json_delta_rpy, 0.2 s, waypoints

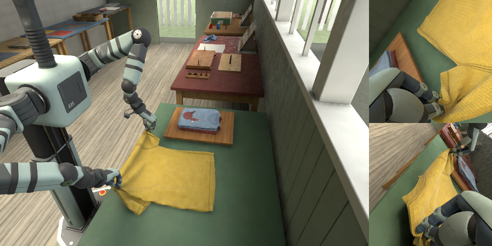R 341 -192 882, 7 8 -100, 16 98 9, 0, tips 7 42 102, 18 38 104, 5 48 108, -11 38 103. L 362 170 897, -14 -1 -99, -98 -14 14, 0, tips 13 -36 104, 18 -45 106, 5 -43 106, -11 -38 102. Base. Camera 765 -716 1610, -19 80 -58, 98 22 -2

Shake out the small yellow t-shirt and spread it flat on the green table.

{"right": {"position": {"x": -1.8, "y": 2.9, "z": 8.0}, "rotation": {"roll": 0.0, "pitch": 0.3, "yaw": 0.1}, "thumb": {"thumb_x": 9.8, "thumb_y": 28.6, "thumb_z": -18.7}, "index": {"index_x": -2.4, "index_y": -17.7, "index_z": -10.0}, "middle": {"middle_x": -0.7, "middle_y": -17.5, "middle_z": -9.7}, "ring": {"ring_x": 0.0, "ring_y": -0.1, "ring_z": -0.1}}, "left": {"position": {"x": -1.8, "y": 3.4, "z": 10.3}, "rotation": {"roll": 0.4, "pitch": 1.6, "yaw": -0.4}, "thumb": {"thumb_x": 5.8, "thumb_y": -35.6, "thumb_z": -23.2}, "index": {"index_x": -2.9, "index_y": 25.1, "index_z": -13.0}, "middle": {"middle_x": -1.1, "middle_y": 11.5, "middle_z": -6.7}}}
